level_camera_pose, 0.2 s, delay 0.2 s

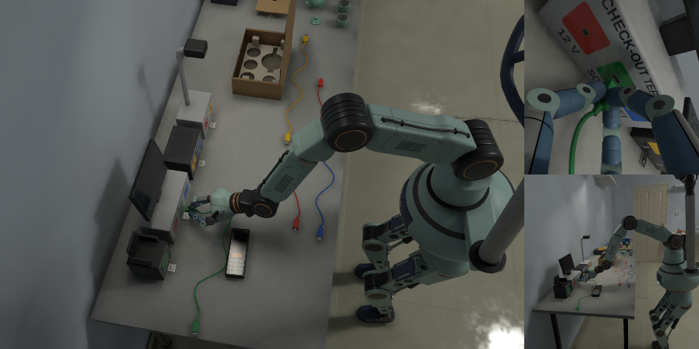R -197 1274 676, -86 48 16, -8 -43 90, 6, tips 0 -15 146, 1 1 144, -14 8 146. Base. Camera 1338, 1 85 53, 100 -1 0
R451818419414548516492457590006t500500500i500500500m500500500 B500500500

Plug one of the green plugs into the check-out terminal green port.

R448818420414548515491457590000t500515492i493496496m516484488
